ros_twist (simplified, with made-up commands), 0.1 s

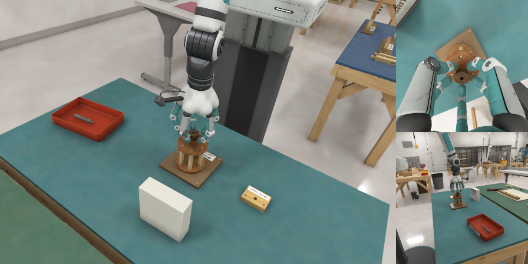R 519 58 131, 0 0 -100, -100 3 0, 43, tips 0 -29 146, 28 -9 146, 17 24 146, -17 24 146, -28 -9 147. Camera 1054 316 617, -70 -32 -63, -49 87 10

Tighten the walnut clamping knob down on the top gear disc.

twist: {linear: {x: 0.000, y: 0.000, z: 0.000}, angular: {x: 0.00, y: 0.00, z: 0.00}}
gripper: {position: 0.043}
thumb: {thumb_x: 0.000, thumb_y: 0.000, thumb_z: 0.000}
index: {index_x: 0.000, index_y: 0.000, index_z: 0.000}
middle: {middle_x: 0.000, middle_y: 0.000, middle_z: 0.000}
ring: {ring_x: 0.000, ring_y: 0.000, ring_z: 0.000}
little: {little_x: 0.000, little_y: 0.000, little_z: 0.000}
